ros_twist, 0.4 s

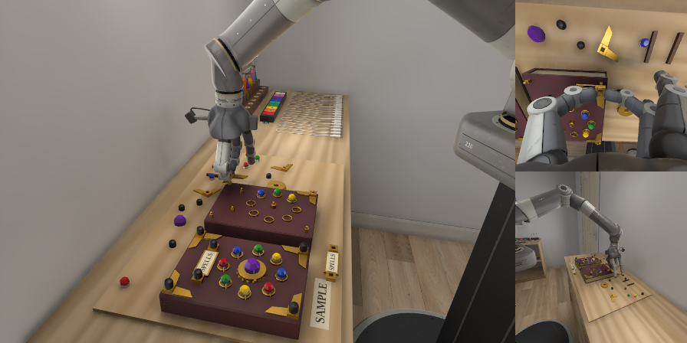R 575 -296 83, 0 0 -100, -45 -89 0, 10, tips 0 -19 159, 30 98 175, 0 14 160, -30 95 176. Base. Camera 707 467 502, -22 -85 -47, -97 24 3

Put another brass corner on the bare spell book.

twist: {linear: {x: 0.001, y: -0.005, z: -0.015}, angular: {x: -0.02, y: 0.00, z: 0.00}}
gripper: {position: 0.000}
thumb: {thumb_x: 0.000, thumb_y: 0.000, thumb_z: 0.000}
index: {index_x: 0.000, index_y: 0.000, index_z: 0.000}
middle: {middle_x: 0.000, middle_y: 0.000, middle_z: 0.000}
ring: {ring_x: 0.000, ring_y: 0.000, ring_z: 0.000}
cmd_vel: {linear: {x: 0.000, y: 0.000}, angular: {z: 0.000}}
